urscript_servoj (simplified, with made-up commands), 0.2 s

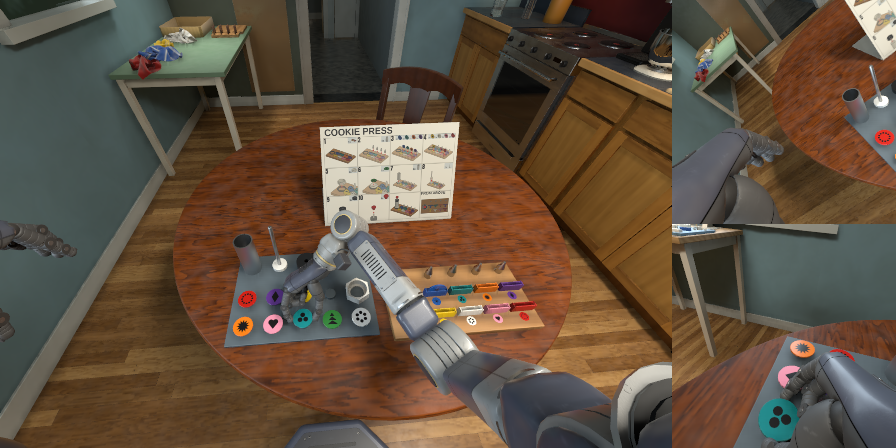R joints -4 37 -25 63 64 -100 -45, 386 50 790, -53 3 -85, 0 100 3, 26, tips 15 18 124, 15 75 125, 7 43 70, -10 40 62, -21 40 56. L joints 96 77 -40 122 91 -104 19, 322 370 1081, 0 0 -100, -100 0 0, 96, tips 15 12 123, 21 -106 124, 4 -106 125, -13 -107 122, -28 -104 102. Torso joints 530. Base. Camera 112 -4 1391, 68 -6 -73, -8 -100 0
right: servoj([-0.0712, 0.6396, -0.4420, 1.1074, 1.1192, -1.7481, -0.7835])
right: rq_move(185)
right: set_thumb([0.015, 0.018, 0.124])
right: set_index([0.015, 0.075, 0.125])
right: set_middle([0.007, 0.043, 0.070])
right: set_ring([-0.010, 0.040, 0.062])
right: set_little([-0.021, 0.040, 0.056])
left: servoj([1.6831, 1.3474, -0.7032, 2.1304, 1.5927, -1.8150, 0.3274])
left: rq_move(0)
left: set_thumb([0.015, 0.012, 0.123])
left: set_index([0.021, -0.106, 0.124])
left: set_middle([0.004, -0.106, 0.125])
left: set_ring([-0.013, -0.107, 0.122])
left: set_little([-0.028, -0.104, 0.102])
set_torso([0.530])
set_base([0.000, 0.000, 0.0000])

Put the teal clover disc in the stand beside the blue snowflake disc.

right: servoj([0.0129, 0.6255, -0.4338, 1.2642, 1.1036, -1.8493, -0.7530])
right: rq_move(224)
right: set_thumb([0.016, 0.025, 0.123])
right: set_index([0.015, 0.067, 0.124])
right: set_middle([0.007, 0.043, 0.067])
right: set_ring([-0.010, 0.040, 0.059])
right: set_little([-0.021, 0.039, 0.055])
left: servoj([1.6831, 1.3484, -0.7022, 2.1319, 1.5938, -1.8154, 0.3293])
set_base([0.000, 0.000, -0.0001])
